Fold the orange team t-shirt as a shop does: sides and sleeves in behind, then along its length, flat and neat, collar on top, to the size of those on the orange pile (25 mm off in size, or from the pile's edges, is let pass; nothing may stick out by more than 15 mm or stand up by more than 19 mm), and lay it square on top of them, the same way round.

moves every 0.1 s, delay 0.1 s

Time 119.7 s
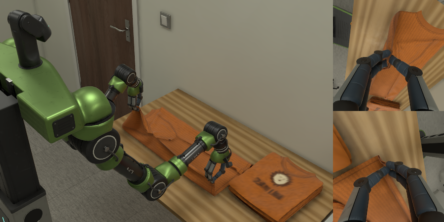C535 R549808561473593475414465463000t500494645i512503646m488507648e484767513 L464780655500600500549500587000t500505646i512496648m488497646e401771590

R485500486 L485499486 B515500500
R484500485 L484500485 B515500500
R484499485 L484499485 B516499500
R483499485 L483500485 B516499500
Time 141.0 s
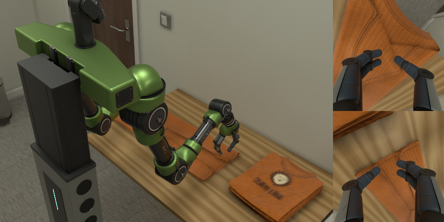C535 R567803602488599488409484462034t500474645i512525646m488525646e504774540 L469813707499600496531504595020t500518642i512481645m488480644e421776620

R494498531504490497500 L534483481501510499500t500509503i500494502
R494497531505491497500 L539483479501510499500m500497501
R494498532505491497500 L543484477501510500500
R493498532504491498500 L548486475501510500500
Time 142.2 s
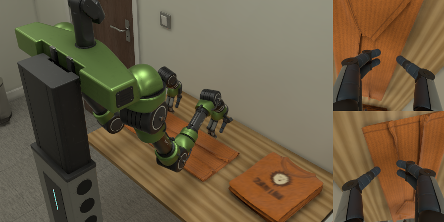C535 R562801633499600498423497436034t500474645i512525646m488525646e505769552 L513801684500600500559501581034t500526645i512475647m488475646e437772619

R496498520503495499500 L538497480500505499500
R497498513 L527497486
hold
R499499502
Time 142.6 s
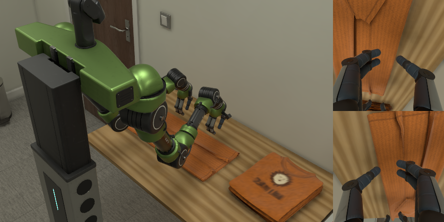C535 R561801639500600500426500433034t500474645i512525646m488525646e506768555 L525801678500600500563500577034t500526645i512475647m488475646e444770619

hold
hold
hold
L499500499
B498502497
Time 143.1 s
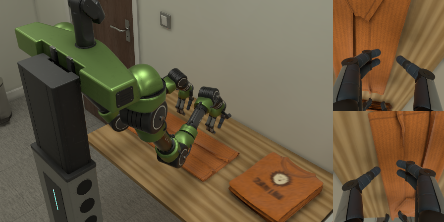C535 R561801640500600500426500432034t500474645i512525646m488525646e506767555 L526800678500600500563500577034t500526645i512475647m488475646e445769619

B495506492
B491511487
B488516482
B484520477
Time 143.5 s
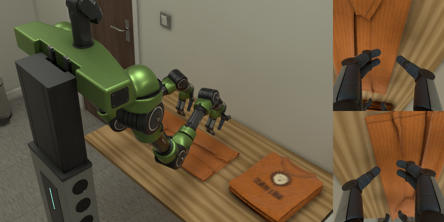C535 R561801637499600500425500434034t500474645i512525646m488525646e503768554 L526801676500600500565500576034t500526645i512475647m488475646e443769619

B481524471
B478529466
B475533462
B472536458
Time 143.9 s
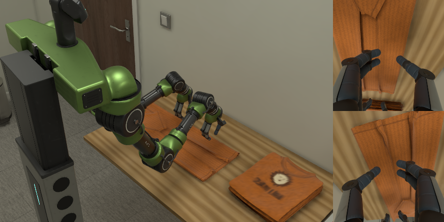C535 R554801626500600500418500442034t500474645i512525646m488525646e491768550 L523801669500600500572500569034t500526645i512475647m488475646e437769620

B470539454
B468543449
B466547446
B464549443
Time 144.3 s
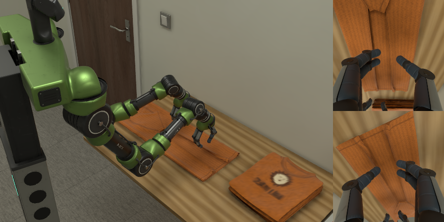C535 R543801611500600501411500455034t500474645i512525646m488525646e470768546 L519801658500600500582500557034t500526645i512475647m488475646e427769623

B462551440
B460554438
B459556436
B459557434
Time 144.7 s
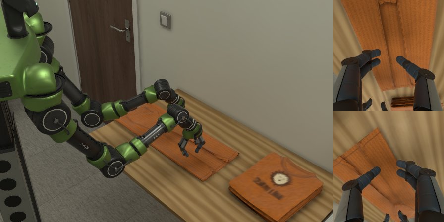C535 R526801595500600501404500472034t500474645i512525646m488525646e443767544 L511801646500600500591500541034t500526645i512475647m488475646e414769628

B458558433
B458559432
B458559432
B457558433
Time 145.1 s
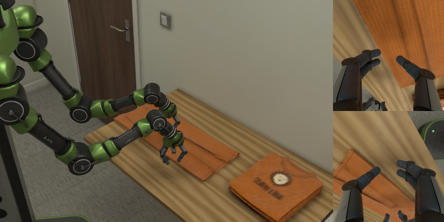C535 R505801582500600501400500493034t500474645i512525646m488525646e413767549 L501801634500600500598500521034t500526645i512475647m488475646e402769637

B457557433
L499499500 B459557434
B460556435
B460554437
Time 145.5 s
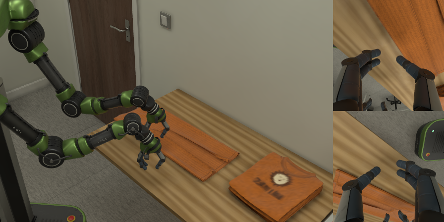C535 R481801573500600501401500513034t500474645i512525646m488525646e384767560 L487800625500600500600500501034t500526645i512475647m488475646e392769648

B462552440
B464550443
B465547446
B467544449
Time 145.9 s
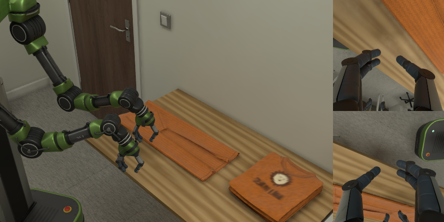C535 R459801569500600500405500531034t500474645i512525646m488525646e361767574 L475801619500600500599500483034t500526645i512475647m488475646e385769659

B470540452
B472537456
B475533461
B478529466
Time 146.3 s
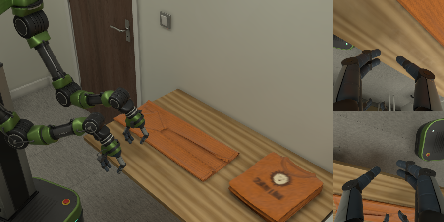C535 R443801569500600500410500543034t500474645i512525646m488525646e344767589 L465801617500600499596500470034t500526645i512475647m488475646e380769669

B481525471
B483520476
B487516481
B491512486
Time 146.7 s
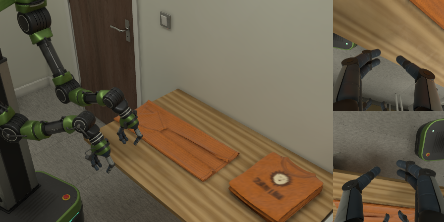C535 R431801571500600500414500552034t500474645i512525646m488525646e335767599 L458801616500600499592500461034t500526645i512475647m488475646e379769676

B494507491
B497503496
B501505498
B503511497
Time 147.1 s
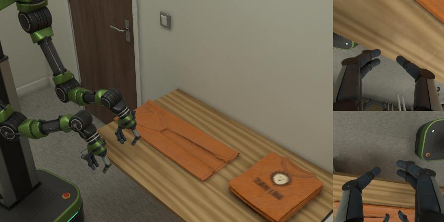C535 R428801571500600500416500554034t500474645i512525646m488525646e332767602 L456801616500600499591500459034t500526645i512475647m488475646e378769678

B505520494
L501500503500500500500 B506529491
B508536489
B510543487
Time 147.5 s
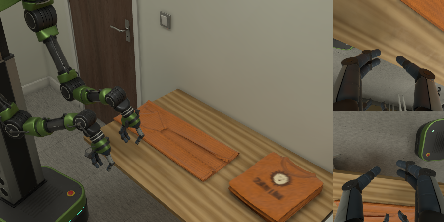C535 R433801575500600501417500556034t500474645i512525646m488525646e337767608 L462801619500600500590500457034t500526645i512475647m488475646e384769683

B512549485
B513555483
B514559482
B515562481
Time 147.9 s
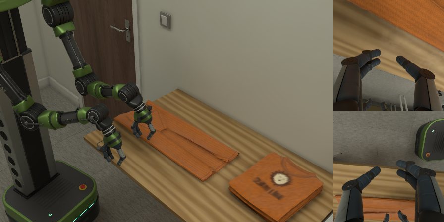C535 R445801585500600501420500559034t500474645i512525646m488525646e350767621 L476801627500600500588500453034t500526645i512475647m488475646e400769694

B516565480
B516567480
B516567480
B516566479
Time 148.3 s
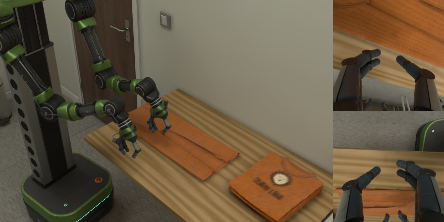C535 R459801595500600500423500564034t500474645i512525646m488525646e368767638 L492801636500600500585500448034t500526645i512475647m488475646e423769708

B516565480
B515562481
B514558482
B512553483
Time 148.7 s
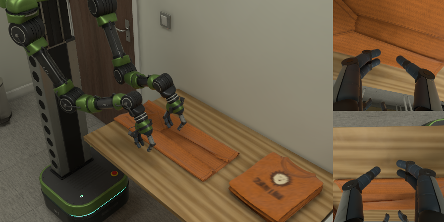C535 R476801606500600500427500568034t500474645i512525646m488525646e387767654 L511801644500600500582500443034t500526645i512475647m488475646e446769720

B511548485
B510542487
B508535490
B506527492
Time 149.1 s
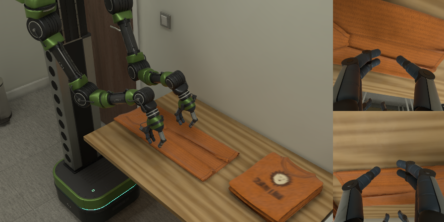C535 R488801613500600500430500572034t500474645i512525646m488525646e402768666 L525801650500600500579500439034t500526645i512475647m488475646e464769729

B504519494
R497499500500500500500 L497498500 B503511496
hold
hold
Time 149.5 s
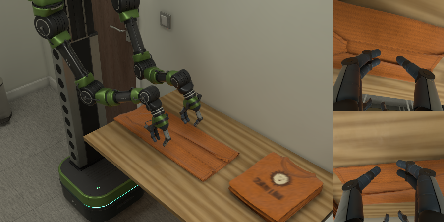C535 R494801616500600500432500573034t500474645i512525646m488525646e408768670 L532801652500600500578500437034t500526645i512475647m488475646e472769732

hold
hold
hold
hold
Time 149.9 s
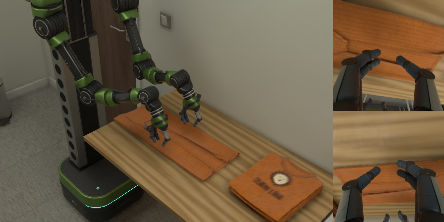C535 R493801616500600500432500573034t500474645i512525646m488525646e408767670 L531801652500600500578500437034t500526645i512475647m488475646e472769732

B505502500
B514507499
B525512499
B535516499
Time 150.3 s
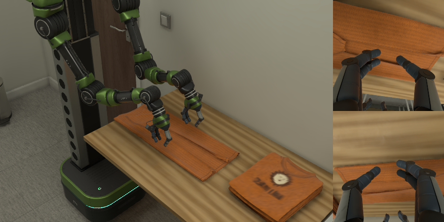C535 R495800615500600500432500573034t500474645i512525646m488525646e411767669 L533800651500600500578500437034t500526645i512475647m488475646e474769731

B542520499
B546522499
B546522499
B544521499
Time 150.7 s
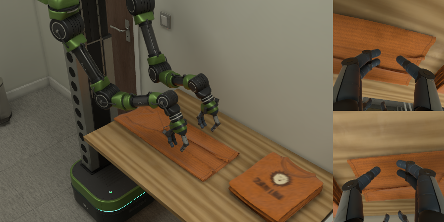C535 R517801606500600500432500573034t500474645i512525646m488525646e429767662 L555801642500600500578500437034t500526645i512475647m488475646e492769723

B538518498
B530514499
B519509500
B508504500
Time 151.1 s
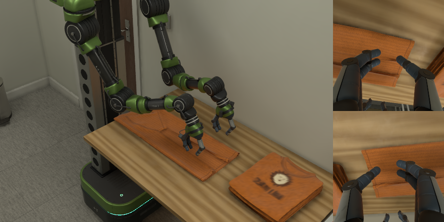C535 R532801599500600500432500574034t500474645i512525646m488525646e446768655 L571801635500600500578500437034t500526645i512475647m488475646e510769717

hold
hold
hold
hold
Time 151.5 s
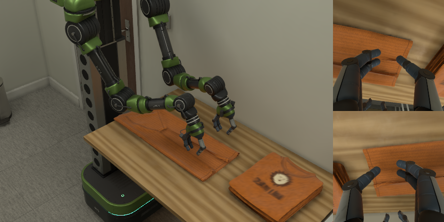C535 R532800600500600500432500574034t500474645i512525646m488525646e448768655 L570800635500600500577500437034t500526645i512475647m488475646e512770716

hold
hold
hold
hold
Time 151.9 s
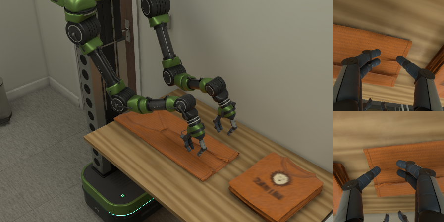C535 R533801599500600500432500574034t500474645i512525646m488525646e448767654 L571801635500600500578500437034t500526645i512475647m488475646e512769716

hold
hold
hold
hold
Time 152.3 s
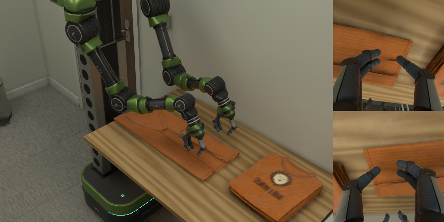C535 R532801599500600500432500574034t500474645i512525646m488525646e448767654 L571801635500600500577500437034t500526645i512475647m488475646e512769716

hold
R502504497 L502504497
R506511493501500501500 L506511493501500501500
R511518488 L510518489
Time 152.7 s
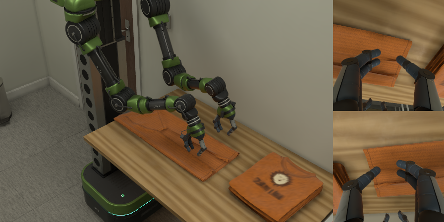C535 R533802599500600500432500574034t500474645i512525646m488525646e448767654 L571801634500600500577500437034t500526645i512475647m488475646e512769715

R514522485502500501500 L514523486501501502500
R516526483502500502500 L516526484502501502500
R517527482502500502500 L517528483502501502500
R517527482 L516527482502501502500
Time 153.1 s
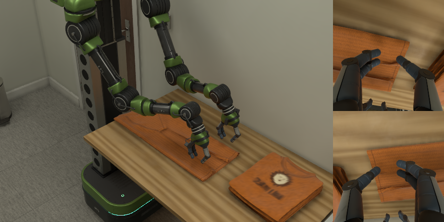C535 R538809594497600503432496574034t500474645i512525646m488525646e453764651 L576809630497600502577503436034t500526645i512475647m488475646e515766712

R516526482502500501500 L515526483501501502500
R514523484 L513523485
R511519487501500501500 L511519488500501501500
R507512492 L507512492
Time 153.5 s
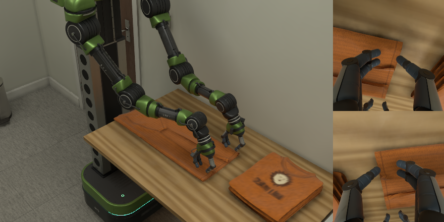C535 R543818588496600505432493573034t500474645i512525646m488525646e459757645 L581818624495600504576507436034t500526645i512475647m488475646e520760705

hold
L501502499500500500500
hold
L499499501
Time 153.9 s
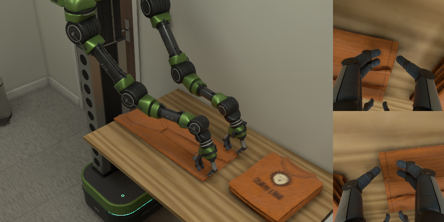C535 R544820586495600505432493573034t500474645i512525646m488525646e462753643 L582820622495600504576507435034t500526645i512475647m488475646e522758703

hold
L499499501
R499502501 L499502501
R499504501501500500500 L499505501501500501500
R499507501501500501500 L499507501
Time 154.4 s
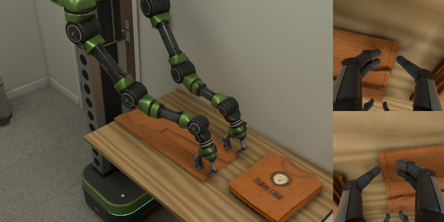C535 R544821586495600505432493573034t500474645i512525646m488525646e462753643 L582821622494600505576507435034t500526645i512475647m488475646e522757703

R499509500 L500508500501500501500
R499510500501500501500 L499510500501500501500
R499510500501500501500 L499510500
R499509501 L499509501
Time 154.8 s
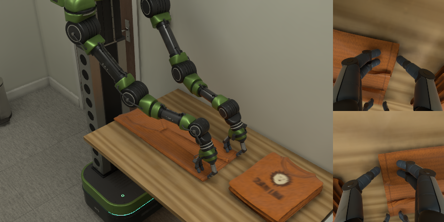C535 R544824586494600506432491573034t500474645i512525646m488525646e464752642 L582824622493600506576509435034t500526645i512475647m488475646e523756701

R499508501 L499508501
R498506501 L499506501
R499504501 L499505501
R499503501
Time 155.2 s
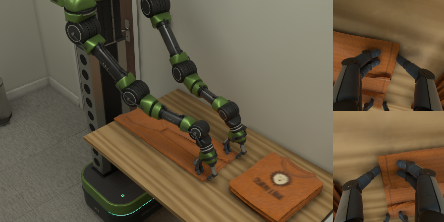C535 R544827586493600507433490573034t500474645i512525646m488525646e465750641 L582827622493600506576509435034t500526645i512475647m488475646e524755701

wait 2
Lt500501501
Rt500499501
hold
Rt500502500i500496500m500496500 Lt500497500i500504500m500504500
R497502502501500501500t500504500i500495500 L498502502501500501500t500495500i500505500m500505500
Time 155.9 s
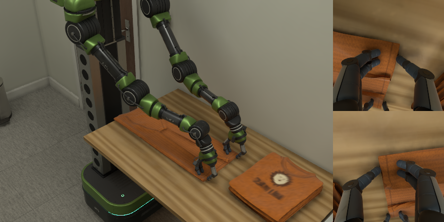C535 R545827586494600506433491573033t500475645i512525646m488525646e465750641 L582827622493600506576509435033t500525645i512475647m488475646e524755700

R496502503502500501500m500496500 L497502503502500502500i500505500
R495502504502500502500t500504500i500495500m500495500 L496502504t500495500i500505500m500505500
R495502505502500502500t500504500i500495500 L495502505502500502500t500495500i500505500m500505500
R495502505502500502500i500495500m500495500 L495502505502500502500i500505500m500505500
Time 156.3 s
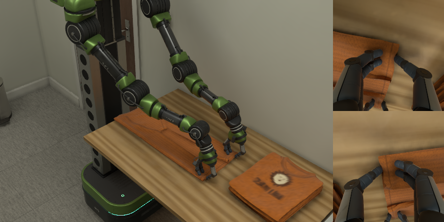C535 R544827586493599508433490573025t500479645i512520647m488521646e465750641 L582827622492599507576511436023t500520645i512480647m488480647e524755700

R495501505502500502500t500504500i500495500m500495500 L495502505502500502500t500496500i500505500m500505500
R495501505502500502500i500495500m500495500 L495501505502500503500t500496500i500505500m500505500
R494501505502500502500t500504500i500495500m500495500 L495501505t500496500i500505500m500505500
R494501505502500502500t500504500i500495500m500495500 L495501505502500502500t500496500i500505500m500505500
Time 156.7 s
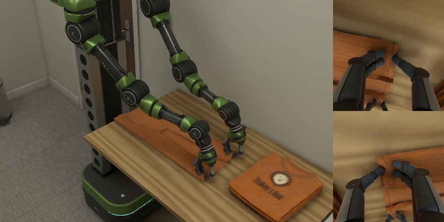C535 R543827587491599509433487573016t500482645i512515647m488515646e465750641 L581827623490599509575513436013t500516645i512486647m488485647e524755700

R495501505502500502500i500495500m500495500 L495501505502500502500t500495500i500506500m500505500
R495501505502500502500t500504500i500495500m500495500 L495501505502500502500t500495500i500506500m500506500
R495501505502500502500t500504500i500495500m500495500 L495501504502500502500t500499500i500507500m500506500
R496501504502500502500t500504500i500495500m500495500 Li500508499m500507499
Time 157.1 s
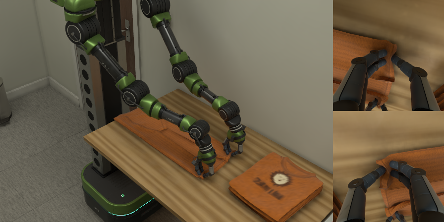C535 R542827589490599511433485573007t500486645i512510647m488510646e465750641 L580826624488599510575516436008t500514646i512489648m488489647e524755700

Rt500505500i500495500m500495500 L497502503i500509498m500507499
Rt500505500i500495500m500495500 Li500509498m500507499
Rt500501500i500494500m500494500 Li500504498m500508499
Ri500494499m500494499 Lt500491497i500508497m500507497
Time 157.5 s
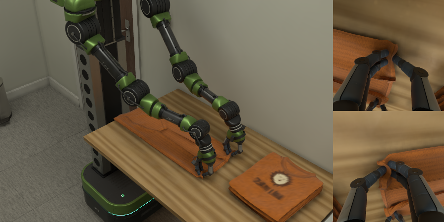C535 R542826589489599513433483573002t500487646i512506647m488507647e465750641 L579826625487599511575517436007t500516647i512492648m488493648e524755700

R498502501t500513494i500490495m500491495 Lt500480491i500516492m500514492
Rt500524488i500483491m500484491 Lt500471484i500523487m500522487
Rt500531482i500477486m500478487 Lt500470483i500525486m500523487
Rt500528484i500478487
hold
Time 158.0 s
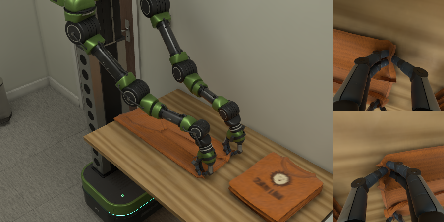C535 R542826589488598513433483573000t500491645i512503646m488503646e465749641 L579826625487599511575517436002t500513645i512494647m488495647e524755700

Ri500479488
hold
R498501501 L498501501
R497496502499500499500 L498496502499500500500
R496491503 L497491503499500499500
R495485504498500498500 L496485505498499498500
R494480506497500498500 L494481506498499497500
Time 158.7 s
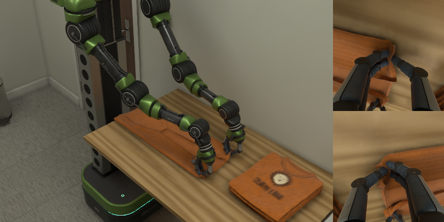C535 R541825589489599512433484573000t500491645i512503646m488503646e464751642 L579825625487599511575517436002t500513645i512494647m488495647e524756701

R493477507497500498500 L493477507498499497500
R492476508497500498500 L492476508498498497500
R491476509498500497500 L491475509498498497500
R490475511498500497500 L490475511498498497500
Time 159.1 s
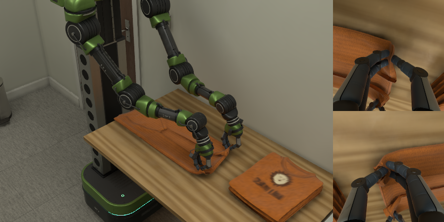C535 R540818591492599509433488573000t500491645i512503646m488503646e459757645 L577818627491599508577512437002t500513645i512494647m488495647e520760705

R487474513498500497500 L488474513498498497500
R485473515497500498500 L486473515498498497500
R483472517497500498500 L484471517498498497500
R482471519497500498500 L482471519498498497500
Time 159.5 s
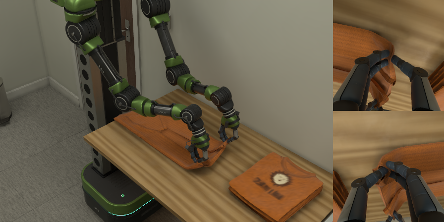C535 R536811595495600506433492573000t500491645i512503646m488503646e454763650 L574811630494600505578508438002t500513645i512494647m488495647e516765710

R481470521497500498500 L481471520497498497500
R480470522497500497500 L480471521497497497500
R479471522497500497500 L480471521498497497500
R479471522497500497500 L479471522498497497500
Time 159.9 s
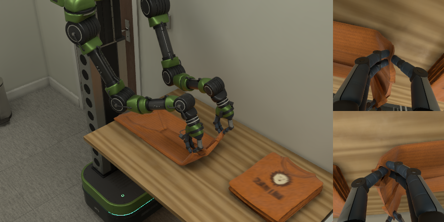C535 R530800602498600502432497574000t500491645i512503646m488503646e448768655 L568801637498600502580503440002t500513645i512494647m488495647e511770716

R479471521497500497500 L479471522498498497500
R480471521497500497500 L479471522498498497500
R480471521497500497500 L480471522498498496500
R480471521497500498500 L480471521498499496500
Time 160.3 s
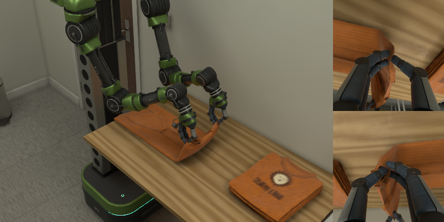C535 R525792608502600499432502574000t500491645i512503646m488503646e442772659 L562793643501600499582499442001t500513645i512494647m488495647e507773721

R480472522497500498500 L480472521498499496500
R480473521497500497500 L480473521498499496500
R480475521497500497500 L481474520498498496500
R481476520497500497500 L481476520498498497500
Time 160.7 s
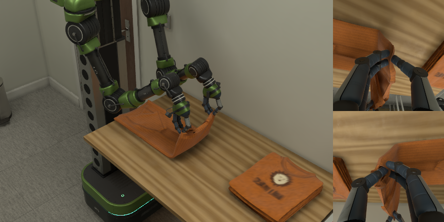C535 R518782615505600495433508574000t500491645i512503646m488503646e438774663 L556783651506600496582492444001t500513645i512495647m488495647e503775726

R482477519497500498500 L481477519498499497500
R482478518497500498500 L482478519498499497500
R483480518497500498500 L483479518498499497500
R484481517498500498500 L484481517498499497500
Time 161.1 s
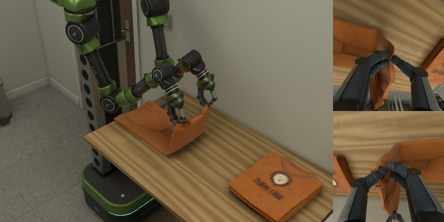C535 R512775621508599491433512573000t500491645i512503646m488503646e434776666 L550775657510599493583488445001t500513645i512495647m488495647e500777729

R485482516498500498500 L485483516
R486484514498500498500 L486484515499499498500
R487486513 L488485513499499498500
R489488511498500499500 L489487511499499498500
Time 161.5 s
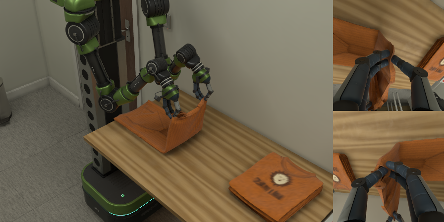C535 R508770626511599488433516573000t500491645i512503646m488503646e432777668 L546770662513599492583485446001t500513645i512495647m488495647e498778731

R492491508499500499500 L492491508
hold
hold
hold
